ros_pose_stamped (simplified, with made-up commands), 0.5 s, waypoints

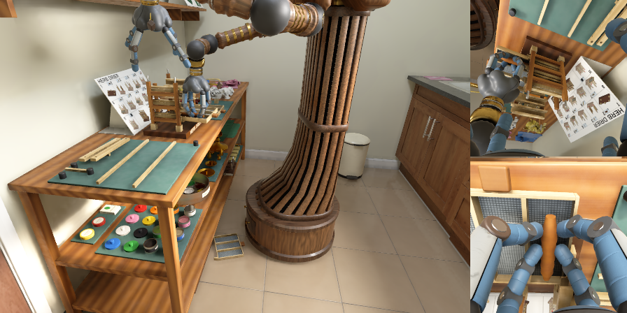R 562 198 910, 4 -1 -100, 83 55 3, 27, tips 0 -23 178, 26 1 179, 1 24 178, -24 -1 178. L 675 405 1181, 5 -25 -97, 56 81 -18, 180, tips 0 100 179, 146 0 157, 0 -99 179, -145 0 158. Base. Camera 427 1475 1302, -3 -90 -44, -100 4 0
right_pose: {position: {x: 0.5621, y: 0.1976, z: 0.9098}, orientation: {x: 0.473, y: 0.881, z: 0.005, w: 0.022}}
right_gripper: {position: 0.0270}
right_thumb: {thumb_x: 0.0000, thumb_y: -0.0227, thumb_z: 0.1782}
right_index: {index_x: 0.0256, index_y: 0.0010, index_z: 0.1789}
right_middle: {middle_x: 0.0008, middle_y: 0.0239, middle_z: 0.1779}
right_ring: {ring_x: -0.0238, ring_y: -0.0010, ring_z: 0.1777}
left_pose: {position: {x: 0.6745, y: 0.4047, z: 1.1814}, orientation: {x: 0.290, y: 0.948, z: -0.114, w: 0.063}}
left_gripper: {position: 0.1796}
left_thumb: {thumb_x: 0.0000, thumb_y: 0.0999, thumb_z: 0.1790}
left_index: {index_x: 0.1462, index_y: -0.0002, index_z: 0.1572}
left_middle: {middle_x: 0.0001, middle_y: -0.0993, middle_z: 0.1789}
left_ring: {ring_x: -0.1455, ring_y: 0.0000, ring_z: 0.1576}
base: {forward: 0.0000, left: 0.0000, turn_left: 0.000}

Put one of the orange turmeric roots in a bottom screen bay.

right_pose: {position: {x: 0.5621, y: 0.1976, z: 0.9058}, orientation: {x: 0.468, y: 0.883, z: 0.004, w: 0.021}}
right_gripper: {position: 0.0126}
right_thumb: {thumb_x: 0.0000, thumb_y: -0.0227, thumb_z: 0.1777}
right_index: {index_x: 0.0226, index_y: 0.0000, index_z: 0.1779}
right_middle: {middle_x: -0.0002, middle_y: 0.0219, middle_z: 0.1769}
right_ring: {ring_x: -0.0213, ring_y: 0.0005, ring_z: 0.1767}
left_pose: {position: {x: 0.6744, y: 0.4047, z: 1.1814}, orientation: {x: 0.290, y: 0.948, z: -0.114, w: 0.063}}
left_gripper: {position: 0.1798}
left_thumb: {thumb_x: 0.0000, thumb_y: 0.0998, thumb_z: 0.1790}
left_index: {index_x: 0.1461, index_y: -0.0002, index_z: 0.1573}
left_middle: {middle_x: 0.0001, middle_y: -0.0997, middle_z: 0.1788}
left_ring: {ring_x: -0.1455, ring_y: 0.0000, ring_z: 0.1575}
